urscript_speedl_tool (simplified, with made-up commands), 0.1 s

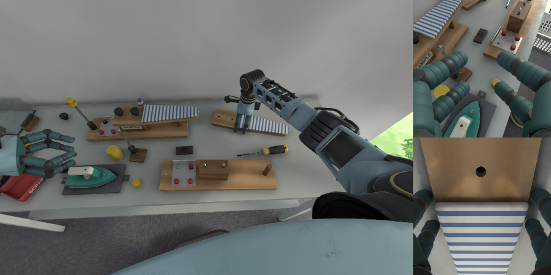R 160 644 503, 0 100 -1, 26 1 97, 97, tips 19 -57 131, 19 56 131, -19 57 131, -19 -57 131. L -351 406 218, 75 53 39, 46 0 -89, 28, tips 19 22 131, 19 -22 131, -19 -22 131, -19 22 131. Base. Head -17 57. Camera 1462, 0 84 54, 100 0 0

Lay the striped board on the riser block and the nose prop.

right: speedl(in_tool([0.000, 0.000, 0.000, 0.00, 0.00, 0.00]), a=5)
right: rq_move(54)
right: set_thumb([0.000, 0.028, 0.000])
right: set_index([0.000, -0.039, 0.002])
right: set_middle([0.000, -0.025, 0.001])
right: set_ring([0.000, 0.032, 0.001])
left: speedl(in_tool([0.000, 0.000, 0.000, 0.00, 0.00, 0.00]), a=5)
left: rq_move(190)
left: set_thumb([0.000, 0.000, 0.000])
left: set_index([0.000, 0.000, 0.000])
left: set_middle([0.000, 0.000, 0.000])
left: set_ring([0.000, 0.000, 0.000])
set_base([0.000, 0.000, 0.00])
set_head([0.00, 0.00])
